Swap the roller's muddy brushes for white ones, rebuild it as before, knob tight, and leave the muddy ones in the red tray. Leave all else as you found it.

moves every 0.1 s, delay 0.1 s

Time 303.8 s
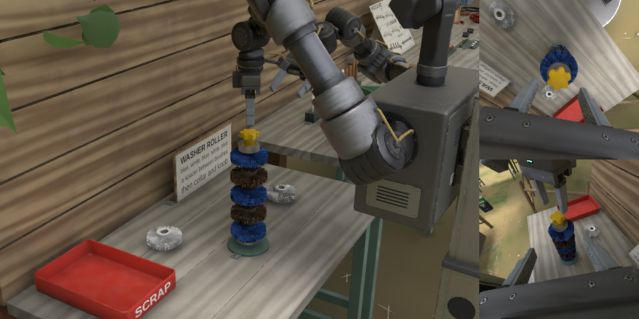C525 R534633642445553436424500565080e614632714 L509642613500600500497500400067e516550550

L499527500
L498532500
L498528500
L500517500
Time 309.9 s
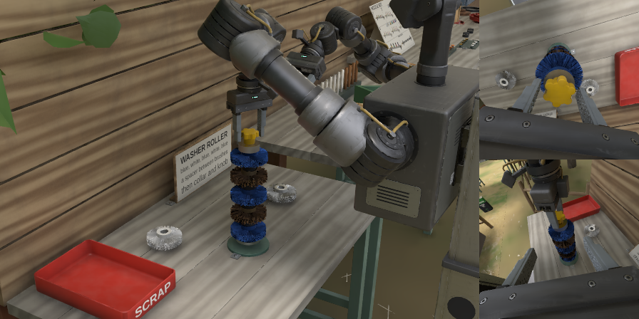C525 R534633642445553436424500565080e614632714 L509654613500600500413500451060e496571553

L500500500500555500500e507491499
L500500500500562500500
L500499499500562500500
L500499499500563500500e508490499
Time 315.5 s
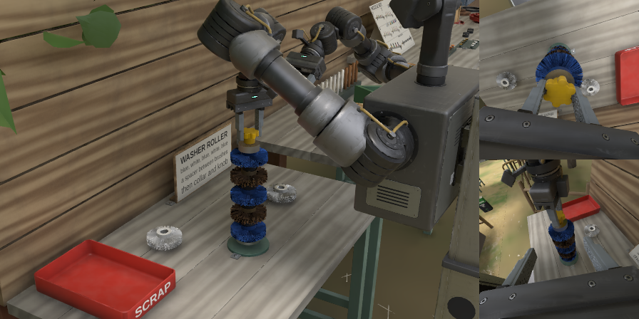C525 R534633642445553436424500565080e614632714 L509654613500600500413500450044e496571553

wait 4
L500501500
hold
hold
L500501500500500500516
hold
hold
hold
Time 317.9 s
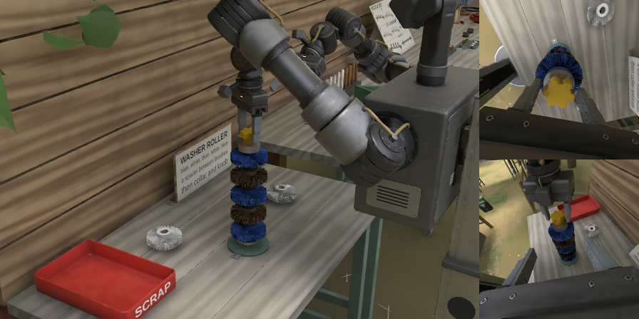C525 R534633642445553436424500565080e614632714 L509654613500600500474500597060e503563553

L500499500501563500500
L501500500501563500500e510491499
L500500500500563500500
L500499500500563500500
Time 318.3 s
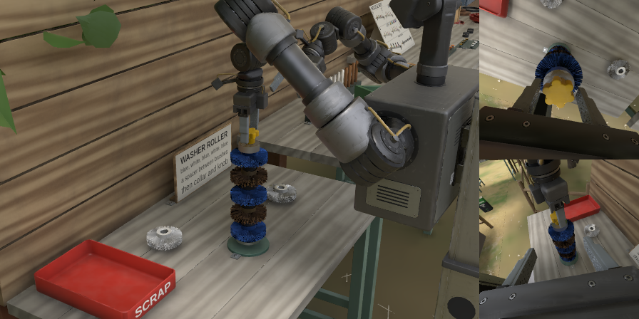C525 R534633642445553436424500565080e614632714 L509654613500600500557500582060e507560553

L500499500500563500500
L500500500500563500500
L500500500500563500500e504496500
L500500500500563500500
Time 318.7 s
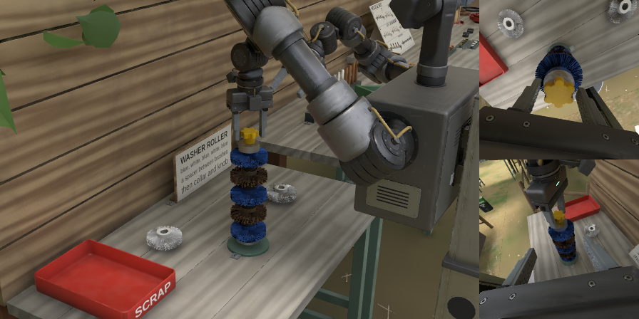C525 R534633642445553436424500565080e614632714 L509654613500600500600500509060e510557553

L500500500500563500500e499500499
L500500499500562500500
L500500499500562500500e499500499
L500500499500563500500
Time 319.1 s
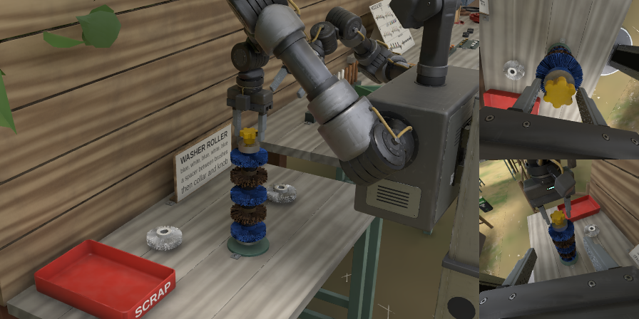C525 R534633642445553436424500565080e614632714 L509654613500600500571500429060e510557553

L501500500500563500500e498502500
L500500500500550500460
L500500500500527499460
L499500500500508500460
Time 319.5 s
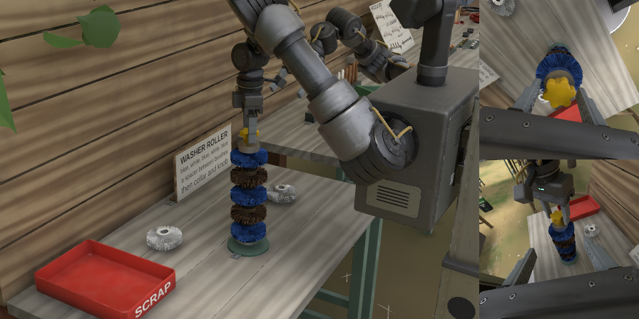C525 R534633642445553436424500565080e614632714 L509654613500600500503500400058e510557553

L500500500500501500460
L500500500500500500490
L500500500500499500490
L500500500500486500490
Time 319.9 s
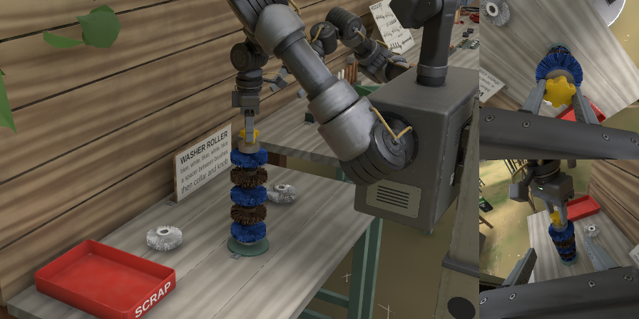C525 R534633642445553436424500565080e614632714 L509654613500600500500500400044e510557553

L500500500500464500500
L500500500500446500500
L500500500500438500500
L500500500500437500500
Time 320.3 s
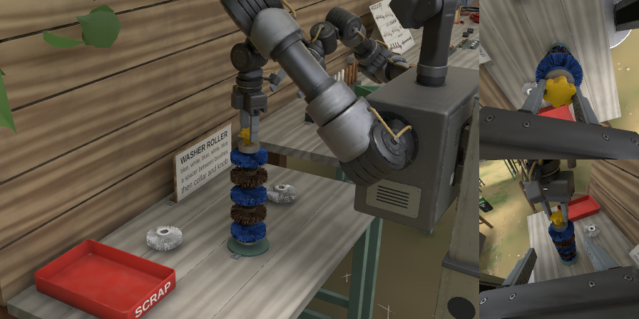C525 R534633642445553436424500565080e614632714 L509654613500600500559500420044e506560553

L500500500500437500500
L500500500500437500500
L500500500500437500500
L500500500500437500500e493508501
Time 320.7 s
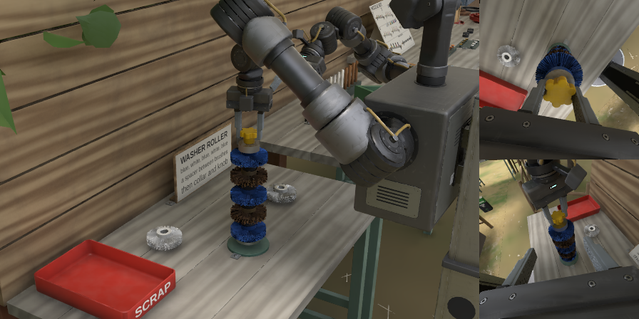C525 R534633642445553436424500565080e614632714 L509654613500600500600500494044e502564552

L500500501500437500500
L500500501500438500500
L500500500500437500500
L500500500500437500500e493508501
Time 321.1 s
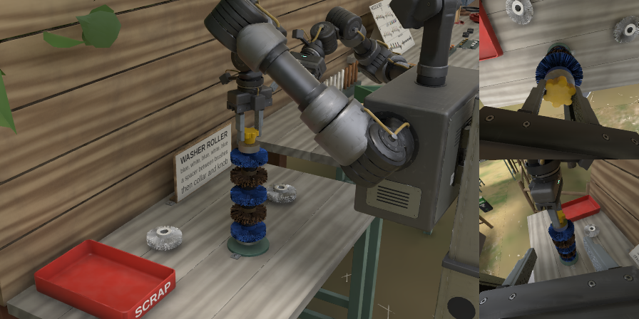C525 R534633642445553436424500565080e614632714 L509654613500600500568500573044e498568553

L500500500500438500500
L500500500500437500500e496505501
L500500500500437500500e501499500
L500500500500437500500
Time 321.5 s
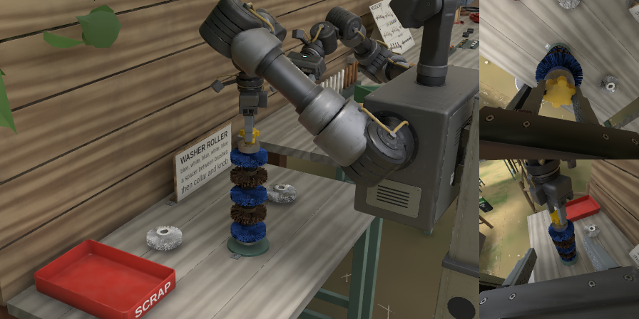C525 R534633642445553436424500565080e614632714 L509654613500600500488500599044e497569553

L500500500500438500500e501499500
L500500500500437500500e501499500
L500500500500437500500
L500500500500437500500e500500500
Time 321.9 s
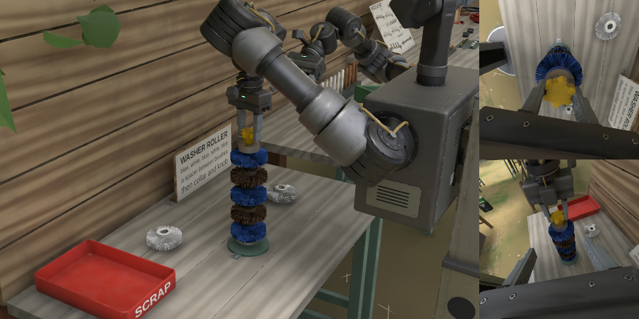C525 R534633642445553436424500565080e614632714 L509654613500600500416500555044e497570553

L500500500500438500500e501498499
L500500500500437500500
L500500500500437500500e496506500
L500500500500449500500e499501500
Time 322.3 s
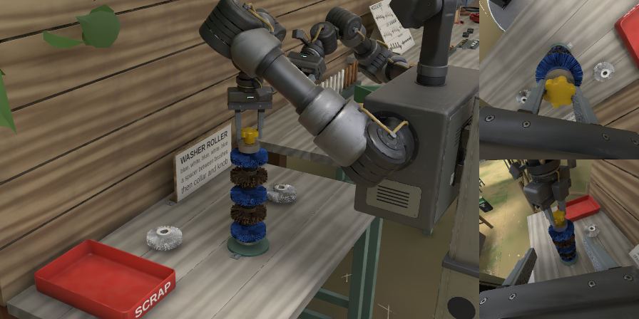C525 R534633642445553436424500565080e614632714 L509654613500600500404500472044e496571553

L500500500500473500500
hold
hold
hold
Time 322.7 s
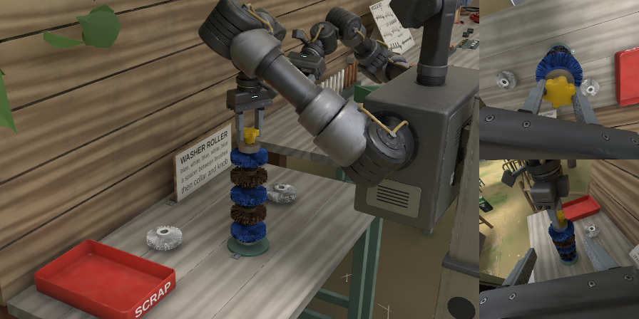C525 R534633642445553436424500565080e614632714 L509654613500600500414500450044e496570553

L500500500500500500516
hold
hold
hold
hold
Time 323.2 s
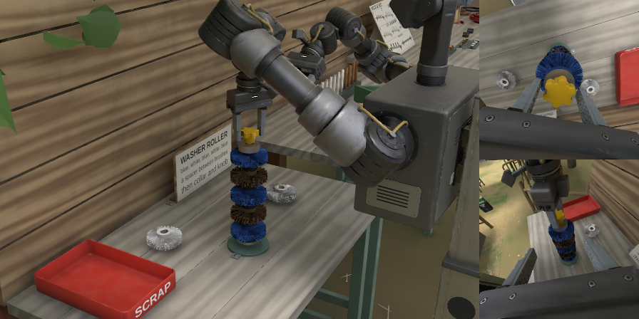C525 R534633642445553436424500565080e614632714 L509654613500600500414500450060e496570553

hold
L500500500500513500500
L500500500500536500500
L500500500500555500500e507491499
L501499500500561500500
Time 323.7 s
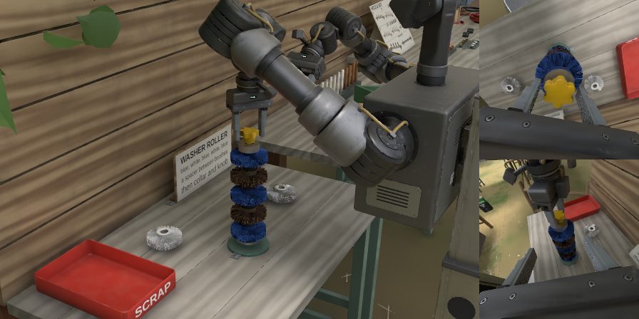C525 R534633642445553436424500565080e614632714 L509654613500600500402500479060e498569553

L500499499500563500500
L500500499500563500500e508490498
L500500500500563500500
L500500500500563500500
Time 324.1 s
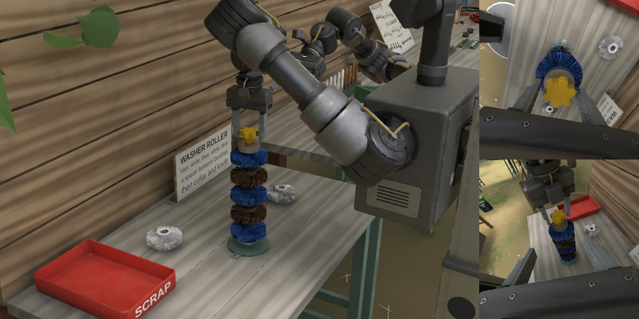C525 R534633642445553436424500565080e614632714 L509654613500600500421500561060e501565553

L500499500500563500500e509490499
L500500500501563500500
L500500500500562500500
L500500499500563500500e510490500
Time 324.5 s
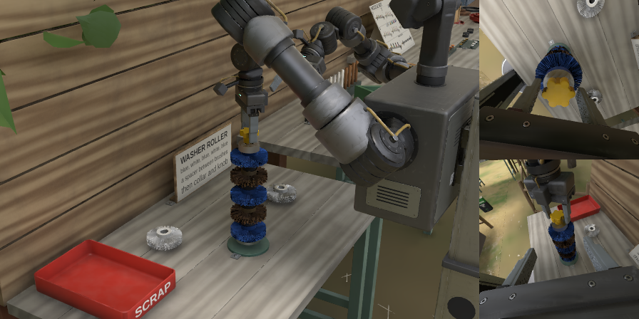C525 R534633642445553436424500565080e614632714 L509654613500600500496500600060e504562553

L500499500500562500500
L500499500500563500500
L501500500500563500500e511491501
L500500500500562500500
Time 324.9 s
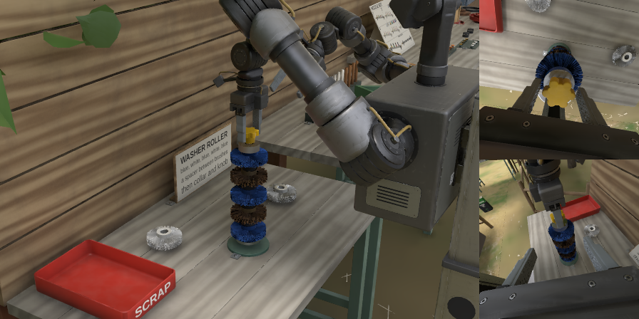C525 R534633642445553436424500565080e614632714 L509654613500600500574500567060e509558553

L500500500500562500500e504497500
L500500500500562500500
L500500499500562500500e498501498
L500500499500562500500
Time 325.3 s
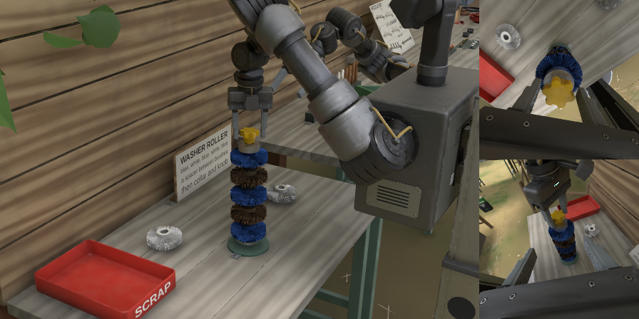C525 R534633642445553436424500565080e614632714 L509654613500600500599500487060e510557553

L500500500500563499500e497502499
L500500500500563500500
L500500500500563500500e499500500
L500500500500563500500e500500500
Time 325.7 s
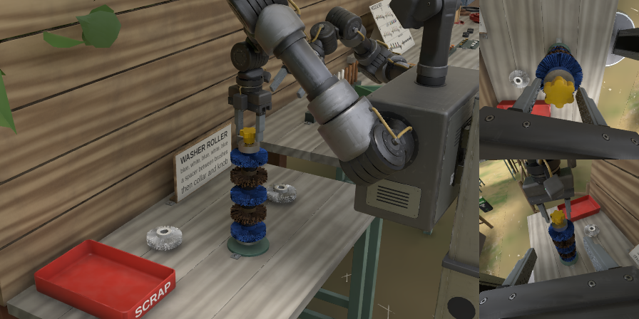C525 R534633642445553436424500565080e614632714 L509654613500600500554500416060e510556553

L500500500500550500460
L500500499500526500460
L500499500500508500460
L501499500500501500460
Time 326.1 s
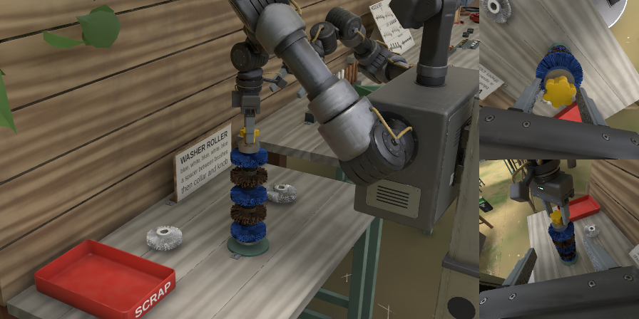C525 R534633642445553436424500565080e614632714 L509654613500600500500500400046e511556553

L500500500500500500490
L500500500500500500490
L500500500500487500490
L500499500500464500500
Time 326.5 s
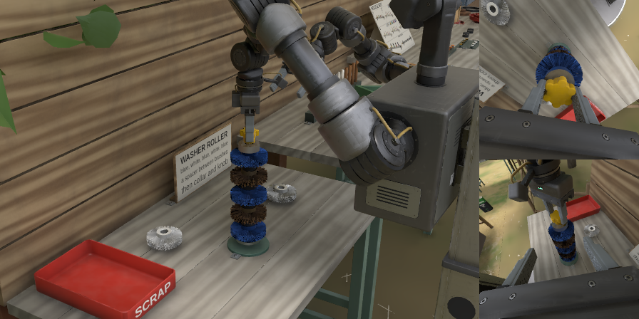C525 R534633642445553436424500565080e614632714 L509654613500600500505500400044e510556553

L500499500500445500500
L500499500500439500500
L500499500500437500500
L500499500500436500500e491508499
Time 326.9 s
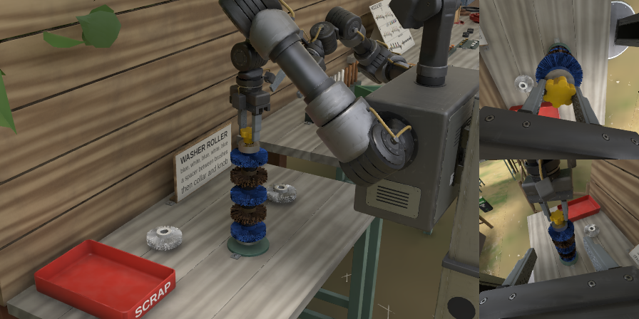C525 R534633642445553436424500565080e614632714 L509654613500600500576500435044e506560552

L500499500500437500500
L500499500500437500500
L500499500500438500500
L500499500500437500500e492508500
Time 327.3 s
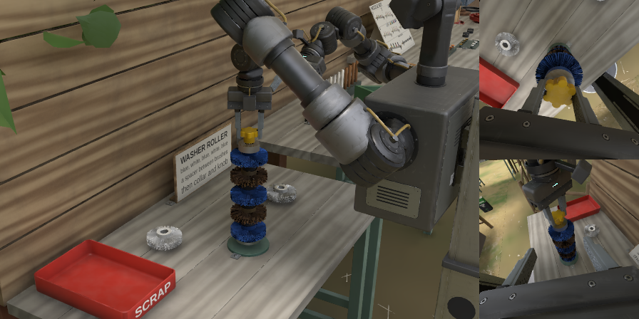C525 R534633642445553436424500565080e614632714 L509654613500600500599500516044e502564552

L500500500500437500500
L500500500500437500500
L500500500500437500500e493508501
L500500500500437500500
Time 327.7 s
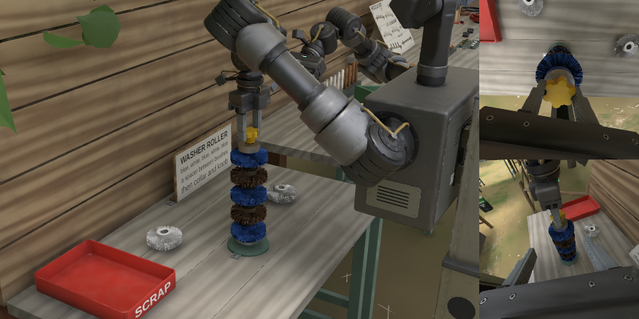C525 R534633642445553436424500565080e614632714 L509654613500600500551500586044e499567553

L500500500500437500500
L500500500500437500500e496505501
L500500500500438500500e502498500
L500500500500438500500
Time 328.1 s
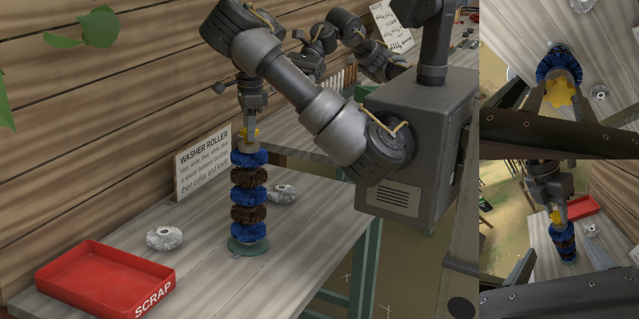C525 R534633642445553436424500565080e614632714 L509654613500600500467500594044e497569553

L500500500500438500500e502499500
L500500500500437500500e501498500
L500500500500437500500
L500500500500438500500e500500500
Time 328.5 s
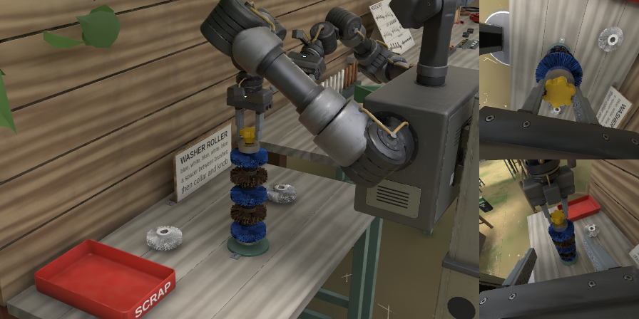C525 R534633642445553436424500565080e614632714 L509654613500600500406500535044e497570553

L500500500500437500500e501499500
L500500500500438500500
L500500500500450500500
L500500500500473500500
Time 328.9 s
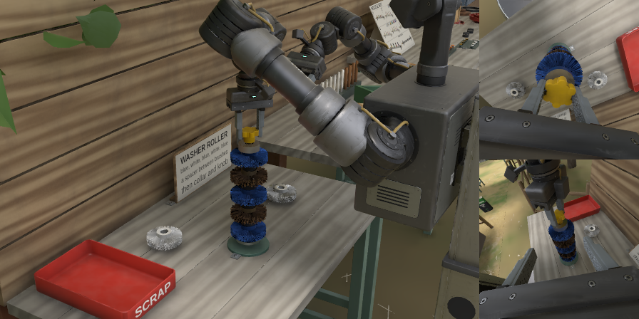C525 R534633642445553436424500565080e614632714 L509654613500600500410500456044e496571553

hold
hold
hold
L500500500500500500516
hold
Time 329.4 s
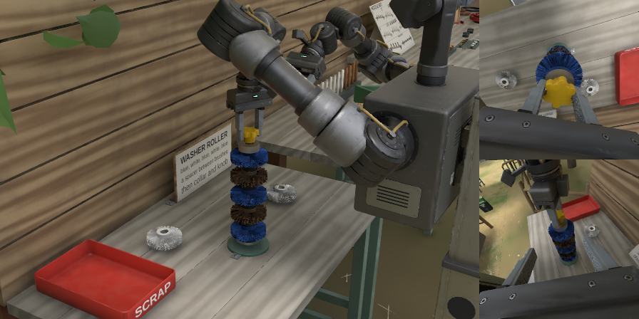C525 R534633642445553436424500565080e614632714 L509654613500600500414500450044e496571553

hold
hold
L500500500500513500500
L500500500500536500500e506492499
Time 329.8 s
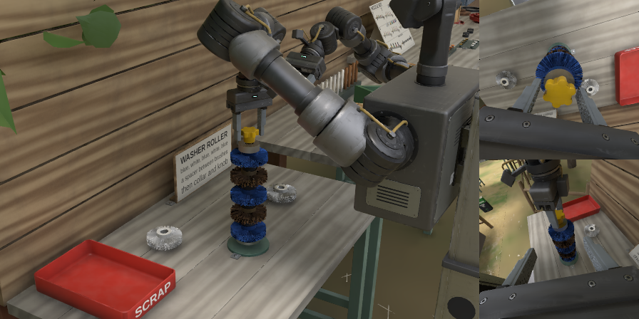C525 R534633642445553436424500565080e614632714 L509654613500600500413500451060e496571553

L500499500500555500500
L501499499500562500500
L500500500500562500500e507491499
L500500500500562500500
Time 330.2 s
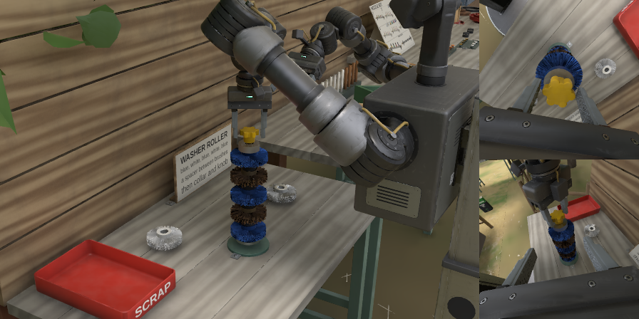C525 R534633642445553436424500565080e614632714 L509654613500600500403500522060e499567553

L500500500500563500500
L500500499500563500500e509490499
L500500499500562500500
L500499500500562500500
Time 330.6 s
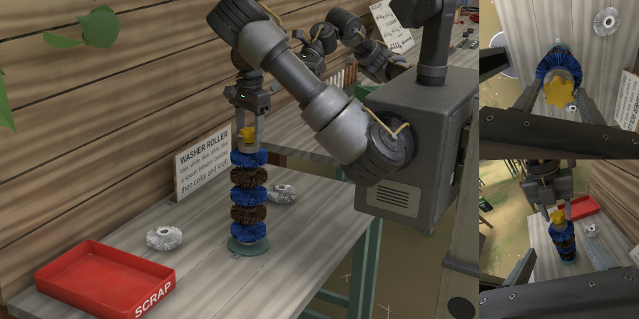C525 R534633642445553436424500565080e614632714 L509654613500600500454500589060e502564553

L500499500500563500500e510490500
L500500500501563500500
L500500500501562500500
L500500500500563500500e511490501
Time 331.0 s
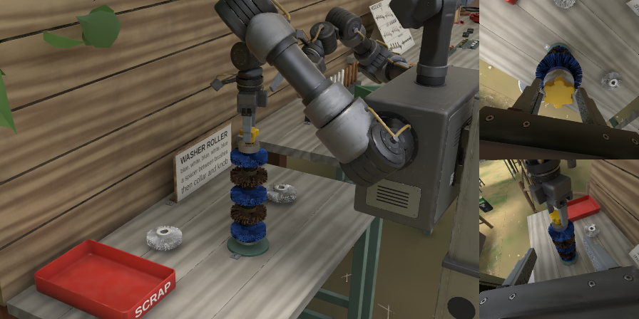C525 R534633642445553436424500565080e614632714 L509654613500600500538500592060e506560552

L500500500500563500500
L500499500500563500500
L500499500500562500500
L500500499500563500500e504497500
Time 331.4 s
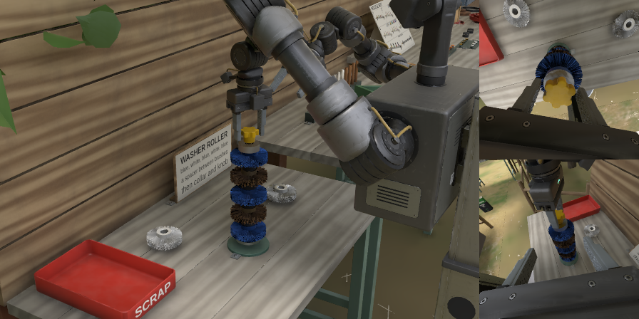C525 R534633642445553436424500565080e614632714 L509654613500600500595500530060e510557553

L500500499500563500500
L500500500501563500500e498501499
L500500500501562500500
L500500500500563500500e497502499
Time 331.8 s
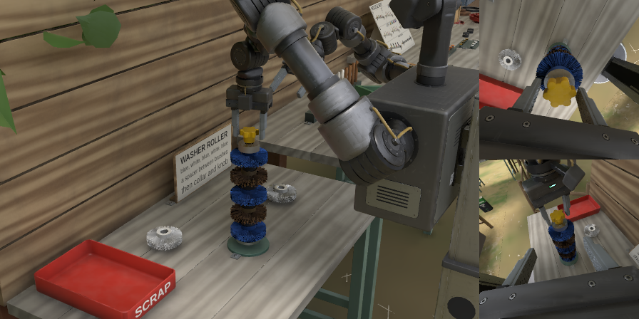C525 R534633642445553436424500565080e614632714 L509654613500600500584500446060e510556553

L500500500500563500500
L501500500500563500500e498502500
L500500500500549500460
L500500500500526500460
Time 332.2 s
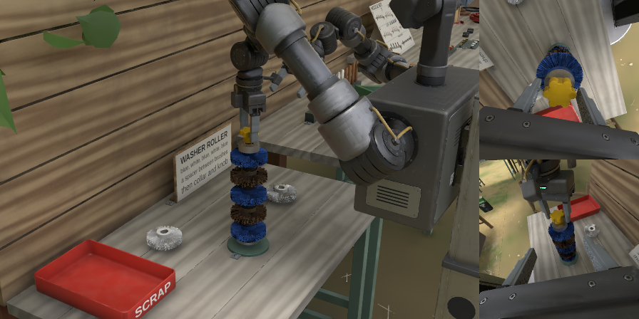C525 R534633642445553436424500565080e614632714 L509654613500600500514500401060e510557553

L500500499500508500460
L500500499500501500460
L500500500500500500460
L500500500500500500490
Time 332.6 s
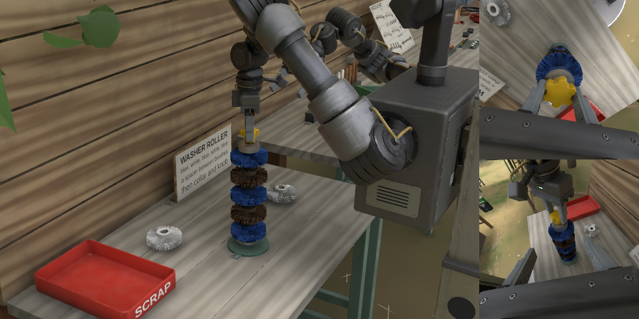C525 R534633642445553436424500565080e614632714 L509654613500600500500500400044e510556553

L500500500500487500490
L500500500500466500490
L500500500500449500500
L500500500500442500500
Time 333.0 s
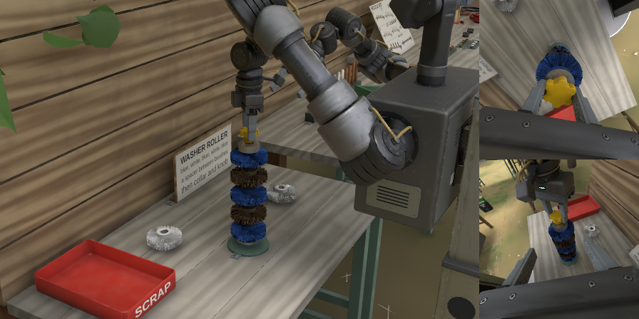C525 R534633642445553436424500565080e614632714 L509654613500600500538500408044e508558553

L500500500500440500500
L500500500500440500500
L500500500500441500500
L500500500500440500500e493507500
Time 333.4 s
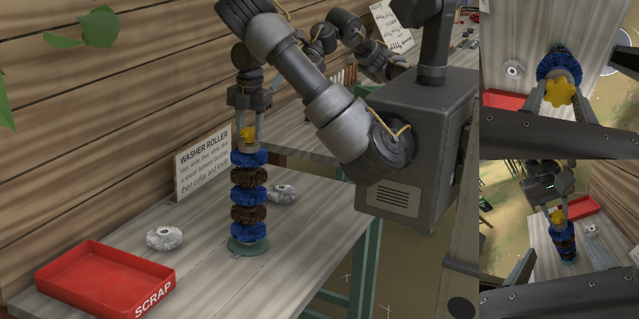C525 R534633642445553436424500565080e614632714 L509654613500600500594500466044e503562552

L500500500500441500500
L500500500500441500500
L500500500500441500500
L500500500500441500500
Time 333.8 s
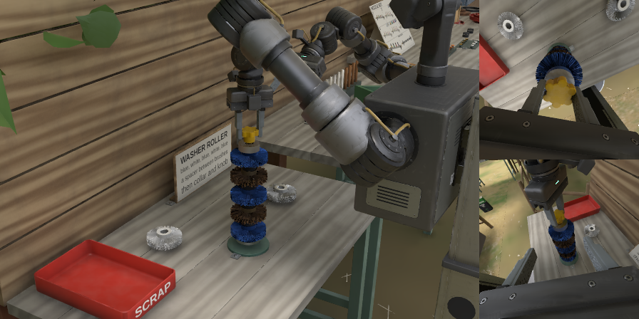C525 R534633642445553436424500565080e614632714 L509654613500600500589500546044e500565552

L500500500500441500500e494507501
L500500500500440500500
L500500500500440500500
L500500500500441500500e495507501
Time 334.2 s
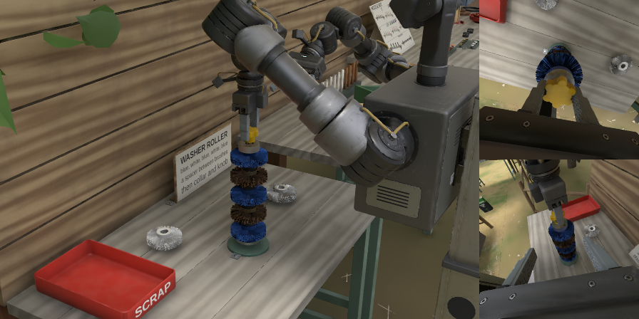C525 R534633642445553436424500565080e614632714 L509654613500600500526500596044e498569553

L500500500500442500500e501499500
L500500500500441500500
L500499500500441500500e499502500
L500498500500441500500e502497499
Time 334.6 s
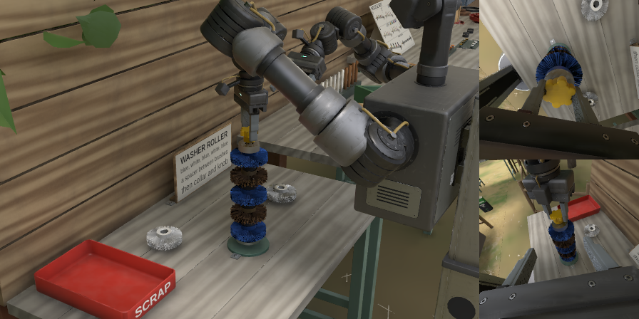C525 R534633642445553436424500565080e614632714 L509654613500600500448500585044e497570553

L500498500500440500500
L500497500500441500500e501498499
L500496500500441500500e503495499
L500496500500441500500e502497499
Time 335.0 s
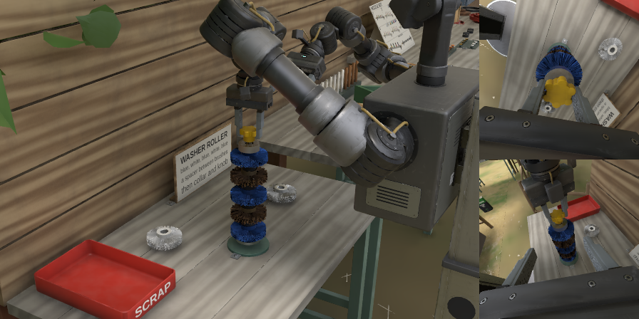C525 R534633642445553436424500565080e614632714 L509653613500600500402500519044e498568553

L500498500500453500500
L500500499500475500500
hold
hold
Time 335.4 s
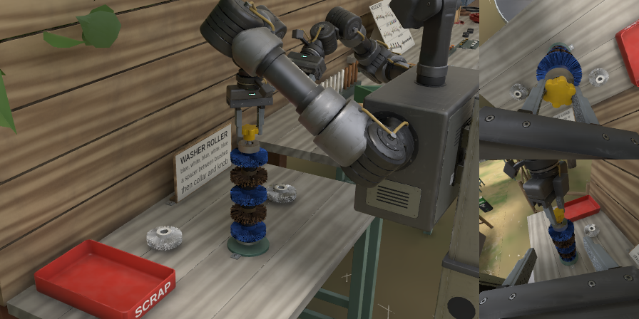C525 R534633642445553436424500565080e614632714 L509652613500600500403500477044e497569553

hold
R492513490503500498500 L500496500
R484527481506500495500e476494492 L499491500500502500500
R480533476507500494500e470491489 L493481496500512500500e513480491
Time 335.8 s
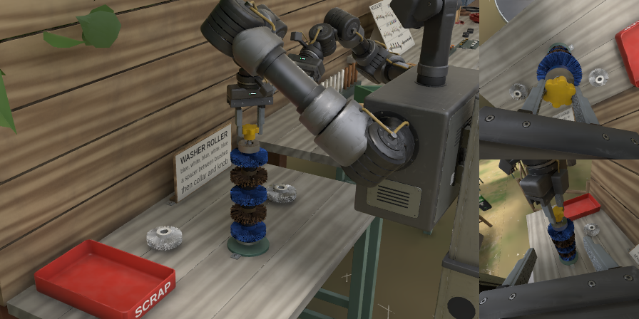C525 R531638639447557437424500565080e609631712 L509651613500600500402500478044e498568552

R482529479507500494500 L487474491500525500500e517473486
R490518486505500496500 L482478488500538500500e513478483
L479490487500546500500e502491484
L476500486500550500500
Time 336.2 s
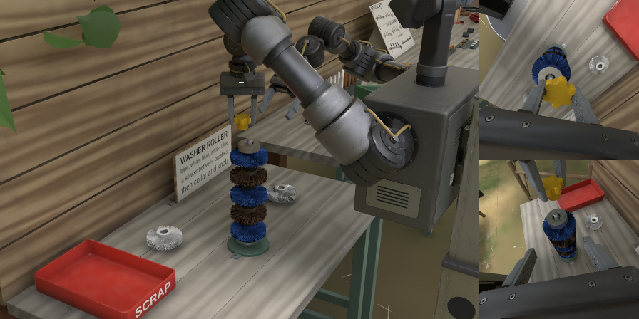C525 R526646633451564442424500565080e601630709 L502643609500600500403500524044e502561546

L475505487500552500500
L476509486500552500500
L477512486500552501500
L479516486500553501500e496501492
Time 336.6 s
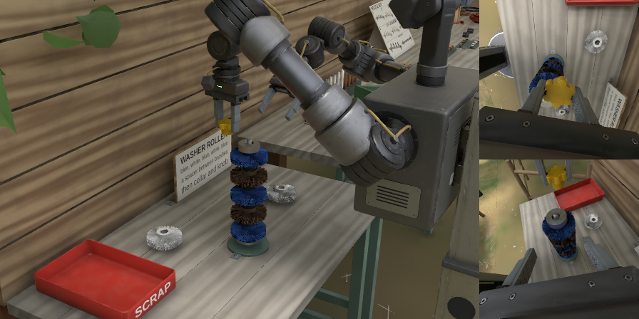C525 R526646633451564442424500565080e601629709 L492646604500600500443500582044e500561542

L480521488500553500500e490508494
L482529490500553500500e482518494
L484536491500552500500e475528495
L486544492500551500500e475531498
